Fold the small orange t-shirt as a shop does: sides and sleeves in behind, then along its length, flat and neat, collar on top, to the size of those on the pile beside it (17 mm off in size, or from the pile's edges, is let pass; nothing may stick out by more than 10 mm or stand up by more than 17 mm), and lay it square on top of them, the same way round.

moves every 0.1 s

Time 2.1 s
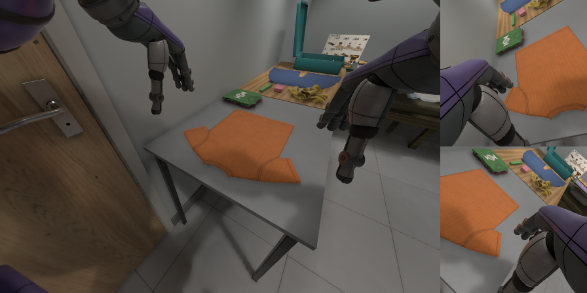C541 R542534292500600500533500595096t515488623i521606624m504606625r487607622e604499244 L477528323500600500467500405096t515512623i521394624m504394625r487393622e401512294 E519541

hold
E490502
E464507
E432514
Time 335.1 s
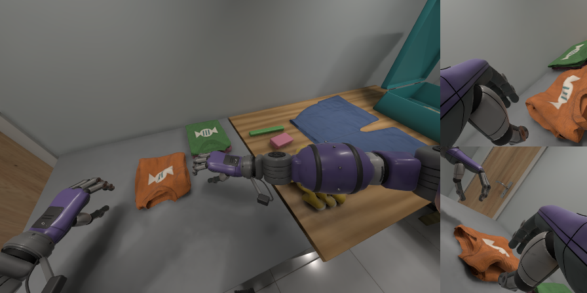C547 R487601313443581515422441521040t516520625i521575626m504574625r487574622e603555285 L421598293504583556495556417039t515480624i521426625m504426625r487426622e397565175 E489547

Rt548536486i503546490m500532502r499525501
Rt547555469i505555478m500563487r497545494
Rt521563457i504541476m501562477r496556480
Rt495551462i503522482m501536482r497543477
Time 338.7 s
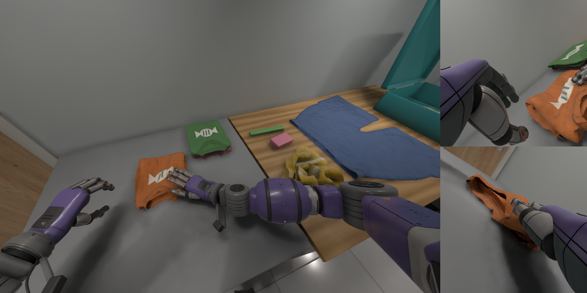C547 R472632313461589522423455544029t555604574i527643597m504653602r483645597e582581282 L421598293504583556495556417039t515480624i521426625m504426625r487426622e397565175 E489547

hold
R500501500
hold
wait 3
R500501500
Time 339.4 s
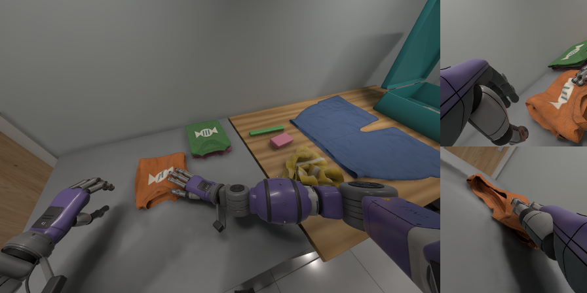C547 R472632313461589522423455544029t555604574i527643597m504653602r483645597e582581282 L421598293504583556495556417039t515480624i521426625m504426625r487426622e397565175 E489547

R500502500
R500503500
R500504500
R500504500
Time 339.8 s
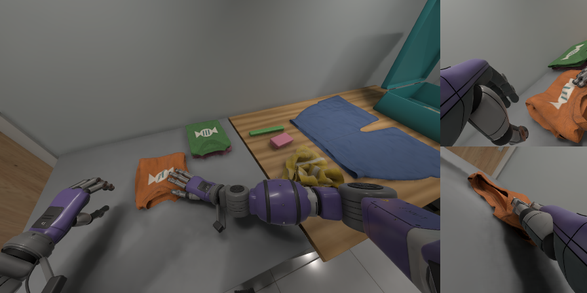C547 R472633313460589522423455544029t555604574i527643597m504653602r483645597e581582281 L421598293504583556495556418039t515480624i521426625m504426625r487426622e397565175 E489547

hold
R500501500
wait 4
R500498500
R500495500
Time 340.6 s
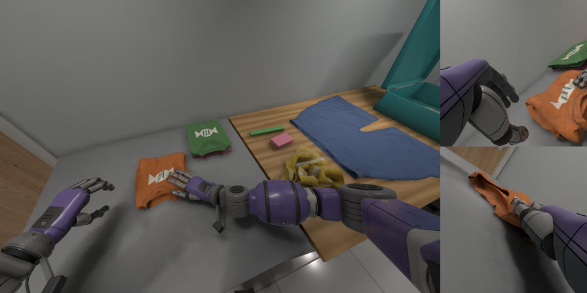C547 R472634313460589522423455544029t555604574i527643597m504653602r483645597e581582281 L421598293504583556495556417039t515480624i521426625m504426625r487426622e397565175 E489547

R501491500
R501489499
R500486499
R501484500
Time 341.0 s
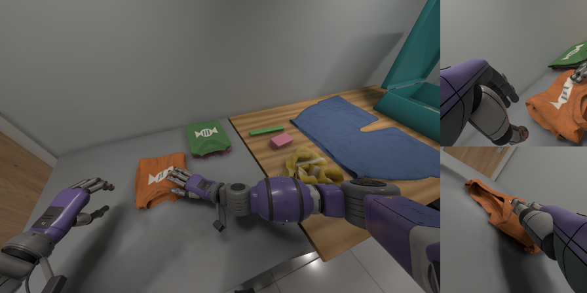C547 R472629312461589522423455544029t555604574i527643597m504653602r483645597e583580283 L421598293504583556495556418039t515480624i521426625m504426625r487426622e397565175 E489547

R501484500
R502486500
R503487499e505490505
R506486498500499501500e508489504
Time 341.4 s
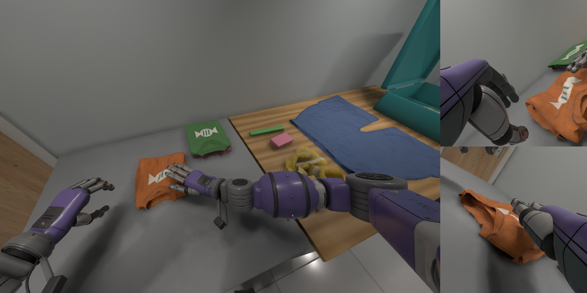C547 R473623312461589522423455544029t555604574i527643597m504653602r483645597e584576285 L421598294504583556495556418039t515480624i521426625m504426625r487426622e397565175 E489547

R511487498e513489501
R515487496501498501500
R517486496501497501500
R519486496501497502500
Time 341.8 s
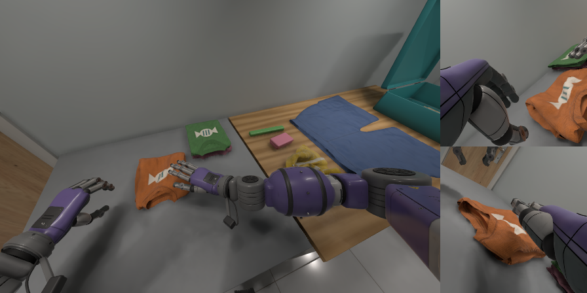C547 R478618311459588522422453542029t555604574i527643597m504653602r483645597e591571284 L421598293504583556495556418039t515480624i521426625m504426625r487426622e397565175 E489547

R520487495500497502500
R519488495500497501500
R518490496501498501500
R515492497501498501500
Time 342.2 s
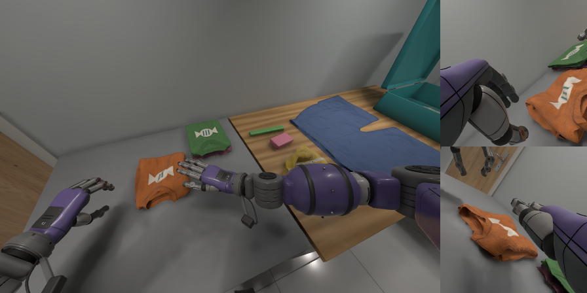C547 R486612309456587521422451538029t555604574i527643597m504653602r483645597e600565281 L421598293504583556495556418039t515480624i521426625m504426625r487426622e397565175 E489547

R511494497500498501500
R507496498
hold
R501500500
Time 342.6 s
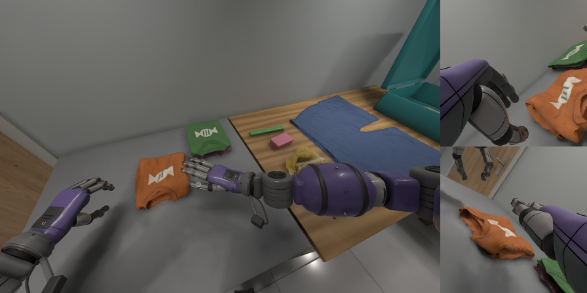C547 R490610308455587521421450537029t555604574i527643597m504653602r483645597e603562279 L421598293504583556495556418039t515480624i521426625m504426625r487426622e397565175 E489547

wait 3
Rt511493504i499496505m500498502
Rt523468520i497489512m500487511r501495506
Rt514438538i495474521m500472518r502485514
Rt480415545i496472520m499469517r503476518
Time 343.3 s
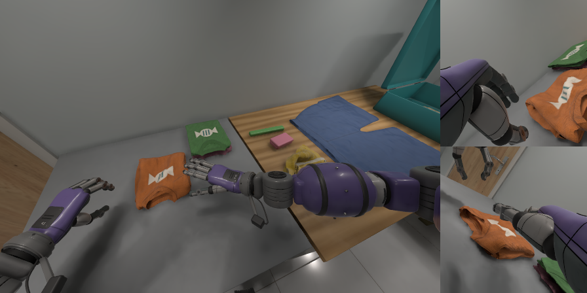C547 R490610308455587521421450537046t576574594i524631610m504639614r484639604e603562279 L421598293504583556495556417039t515480624i521426625m504426625r487426622e397565175 E489547

Rt442415529i497481512m499472511r504471517
Rt449447513i499486507m500481506r503484509
Rt471471499m500488503r502487505
Rt492488497m500494501
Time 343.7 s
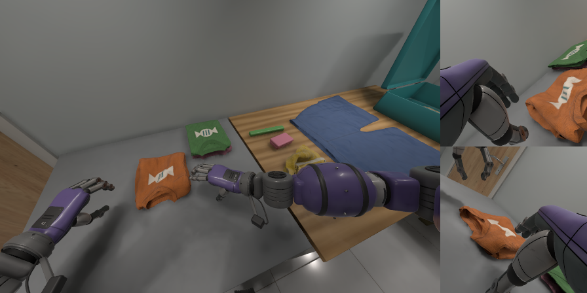C547 R490610308455587521421450537096t522493625i521608624m504609625r488612620e603562279 L421598293504583556495556418039t515480624i521426625m504426625r487426622e397565175 E489547

Rt493495498m500497500 L500500500499500500500t500501500i500499500m500499500r500499500
R499499500r500498500 L500500501
R498498500500501500500i500499500m500499500r500498500 L501500501499499500500t500503500i500498500m500498500r500498499
R497496501499502499500 L502501502498499500500
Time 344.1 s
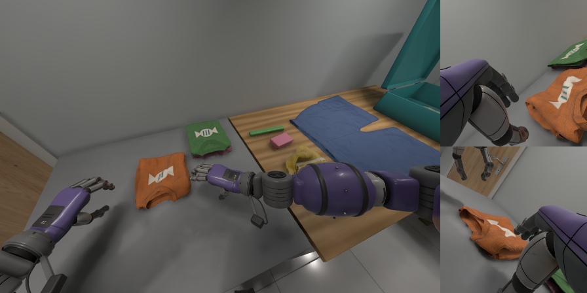C547 R490609308455587521422450537096t516488623i521605624m504606625r488606621e603562279 L421598294503583555495555417041t515481624i521425625m504425625r487425622e397565176 E489547

R496495501498503498500t499501501i500499501m500498500r500498500 L504502502497499500500i500498500m500498500r500498500
R493493502498505498500 L505502503497499500500t500502500i500497500m500497500r500497500
R492493502498505498500t500503501i500498501m500498500r500498500 L505502503497498500500i500498500e496502509
R492492502498506497500 L506503504496498499500t500504500i500496500m500496500r500496500e494502511
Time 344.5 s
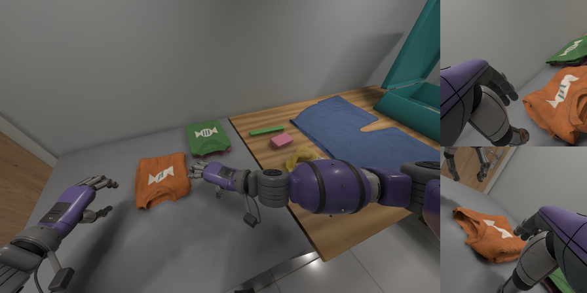C547 R488607309459589521423453543096t515489623i521603625m504604625r488604622e600562282 L423599295502586551497552414047t515484624i521422625m504422625r487421621e395566179 E489547

R492492502497506496500t500503501i500498500m500498500r500498500 L507503505495498499500t500502500i500498500m500498500r500498500
R491492502497507497500t500505501i500499500m500499500e486499513 L507503505495498499500t501505500i500496500m500496500r500496500
R491493502498507497500t500502500i500499500m500498500r500498500e485500513 L507503504495498500500t501502500i500498500m500498500r500498500
R491493503498507497500t500502501i500498501m500499500e484503511 L507503504494498500500t500505500i500495500m500495500r500495500
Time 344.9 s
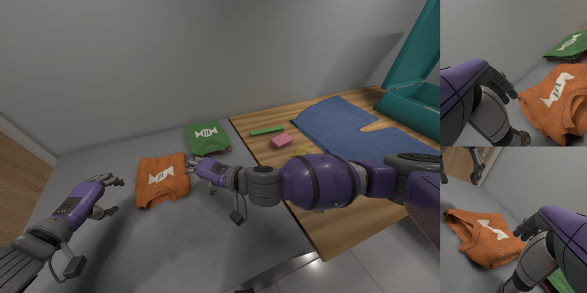C547 R484604309464591521425458552093t515494625i521601625m504603625r488602621e595563288 L426601296502589546500546411054t515487624i521419625m504418625r487418621e393568185 E489547

R491494502497507496500t500507501i500494501m500497500r499498500 L506503504494498500500t500502500i500498500m500498500r500498500
R491495502497507497500t500501500i500499500m501500500 L505503504495498499500t500505500i500496500m500496500r500496500
R491497501497506497500t500504500i500499500m500499500r500498500 L505503503495498499500t500503500i500498500m500498500r500498500
R492500501497506497500t500497499i500501499m500498500 L505503502496498499500t500504500i500496500m500497500r500496500
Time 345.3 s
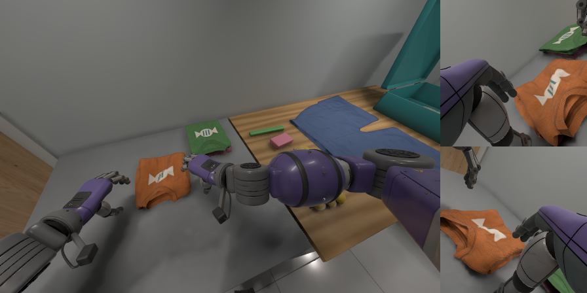C547 R481602310472594520429465562087t515498625i521599626m504601625r487600621e587565292 L428603298501593538503537407063t515492624i521414626m504414625r487414621e392570191 E489547

R492501501497507498500t500502500i500499500r500498500 L505504503496498499500
R491502501497507499500t500498499i500500499 L505505503495498499500t500503500i500497500m500497500r500497500
R491504501497508499500t500502500i500499500 L504505503495498499500t500503500i500498500
R491505501497509498500t500507501i500497501m500498500r500499500 L504506503494497498500i500498500m500497500r500498500
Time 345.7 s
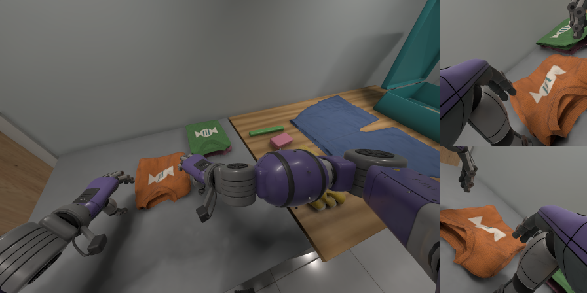C547 R478603311476595519435470569085t515498625i521598625m504599625r487598621e580568294 L430604299501595532506532405068t515495624i521411626m503412625r487411621e393573196 E489547

R491506501497508498500t499500500i500499500m500497500r500498500 L504506503494497498500t500503500i500497500m501497500r501497500
R491507501497508498500t500502500i500499500m500499500 L504505503495498498500
R491507501497508498500t500497499i500501499m500498500 L505505503495498499500t500503500i500498500m500498500r500498500
R491507501497508498500t500501500m500499500e480506503 L504506502495498499500
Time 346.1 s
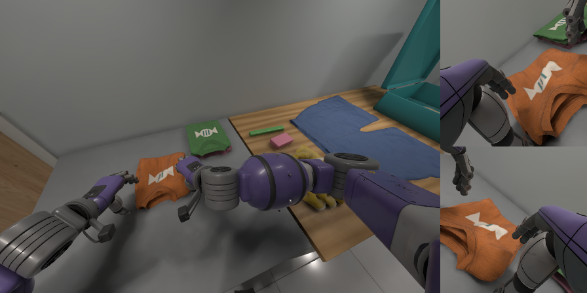C547 R474605311481597517443475578081t515501625i521596626m504597625r487597621e571572295 L432607300503597524510524403074t515498625i521408626m504409625r488408622e394577201 E489547

R491507501497508498500t500505500i500497500m500497500r500499500e480505503 L504506502495498498500t500502500i500498500m500498500r500498500
R492506500497508499500t500499500i500498500m500499500 L504505502495498498500
R493506499497507499500t500498500i500499500r500499500 L504504502495498499500m500498500
R494506500498505499500 L503503502496498499500m500499500
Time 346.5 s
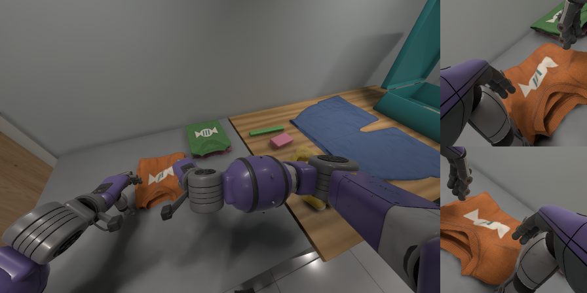C547 R470609311485598514454481586079t515501625i521594625m504595625r487596621e564575296 L434609300504599516514515402079t515500624i521406626m504406625r488406622e396580206 E489547

R495505501498504499500 L502503501497499499500
R496503501499503499500 L501503501
L500502501499499500500
R499501500500501500500
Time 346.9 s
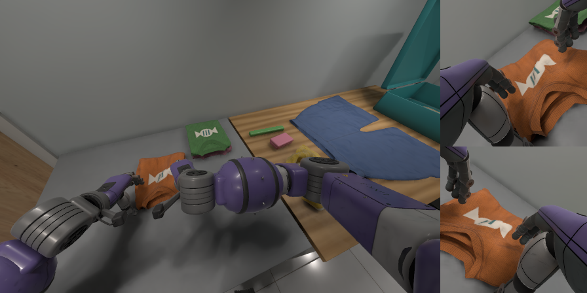C547 R468610311487598513457483589080t515500625i521595625m504595625r487595621e560576295 L435611301505599513516512402079t515500625i521406626m504406625r488406622e397581207 E489547

hold
hold
hold
R500501500 L500501500
R500503500 L501503500
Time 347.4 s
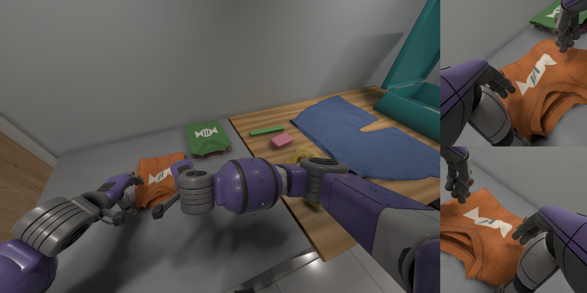C547 R468611311487598513458483589080t515500625i521595625m504595625r487595621e560576295 L435611301505599513516512402079t515500625i521406626m504406625r488406622e397582208 E489547

R500506500 L501506500
R500508500 L501508500
R500509500499500500500 L501509500499500500500
R500509500 L501510501
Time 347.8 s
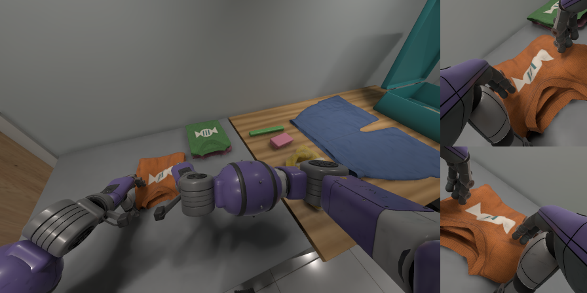C547 R468614311487598512458483589080t515500625i521595625m504595625r487595621e560577294 L435614301505599512516511402079t515500625i521406626m504406625r488406622e398583207 E489547

R500508500 L501509501
R500507500 L501507500
R500506500 L500506500
R500505500 L500505500
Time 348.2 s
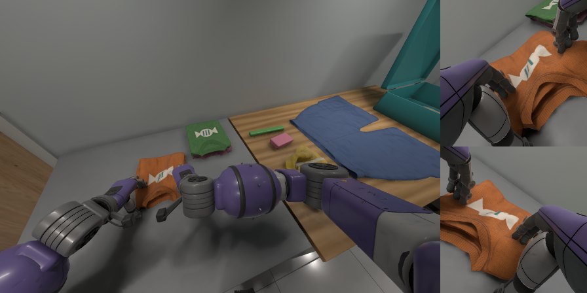C547 R468617311487598512458483589080t515500625i521595625m504595625r487595621e561579293 L435618301505599512516511402079t515500625i521406626m504406625r488406622e399584206 E489547

R500505500 L500504500
R500505500499500499500 L500504500
R500504500e500498502 L500504500
R500503500 L500504500499500499500
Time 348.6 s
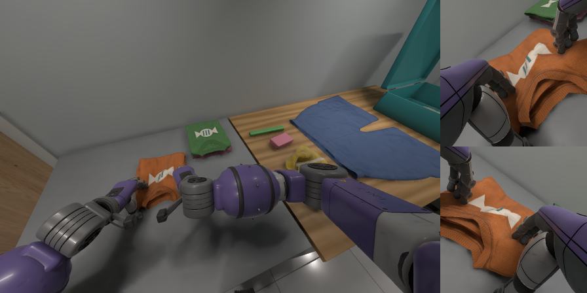C547 R468619311487599511457484589080t515500625i521595625m504595625r487595621e560579293 L435619301505599512516511402079t515500625i521406626m504406625r488406622e399584206 E489547

R500503500 L500503500
R500503500 L500502500
R500502500 L500502500
hold
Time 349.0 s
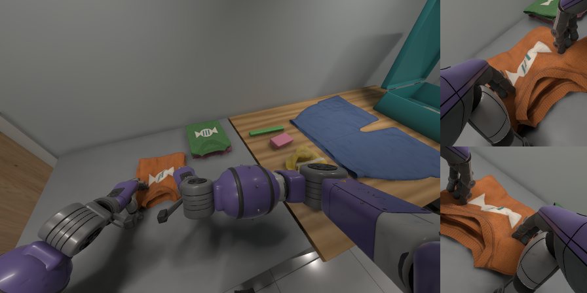C547 R468620311488599511457484589080t515500625i521595625m504595625r487595621e560579293 L435620301506599511516510402079t515500625i521406626m504406625r488406622e400584206 E489547

hold
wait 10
R500500500498500500500 L500500500499500500500
R500500500497500499500 L500499501497500499500
R500499501497500499500 L500499501496500499500
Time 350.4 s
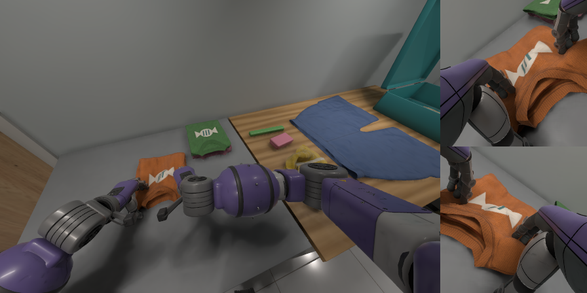C547 R468620311488599509457487590080t515500625i521595625m504595625r487595621e560579293 L435620301506599509516508402079t515500625i521406626m504406625r488406622e399584207 E489547

R499499501497500499500 L500500501497500499500
L500500500
R500500500 L500500500499500500500
hold
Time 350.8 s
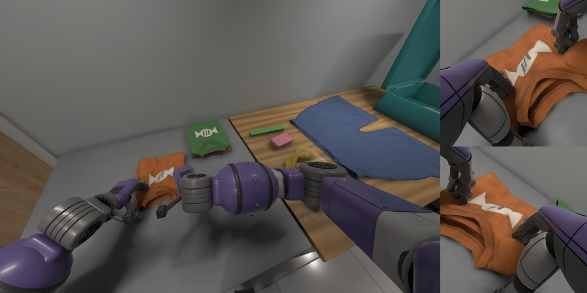C547 R468619311489599507457489590080t515500625i521595625m504595625r487595621e560578294 L435620301507600507517505402079t515500625i521406626m504406625r488406622e399584208 E489547

hold
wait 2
B498500500
B497500500
B496499500
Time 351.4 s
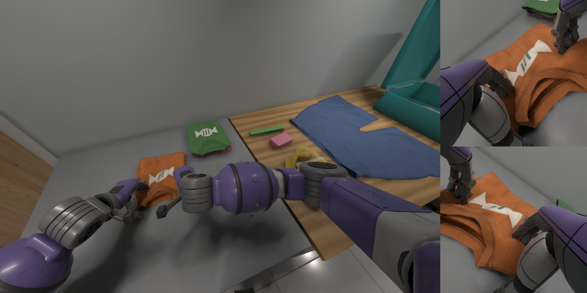C547 R468619311489599507457489590080t515500625i521595625m504595625r487595621e560578294 L435620301507600506517505402080t515500625i521406626m504405625r488406622e399584209 E489547

B495499500
Lm500501500 B494499500
B493499500
B493499500
